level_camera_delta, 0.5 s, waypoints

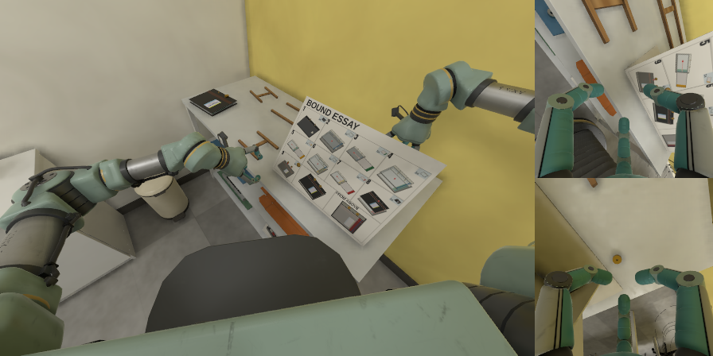R 419 425 432, 0 100 0, 93 0 -37, 36, tips 0 -26 133, 22 13 133, -22 13 132. L -50 459 421, 50 72 47, 53 -69 50, 64, tips 0 40 146, 35 -20 147, -35 -20 147. Base. Head -8 51. Camera 1340, 0 78 63, 100 0 0

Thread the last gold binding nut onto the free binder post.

R485635482500500500501t500499500i500500499m500500500 L500500500t500500500i500500500m500500500 B500500500
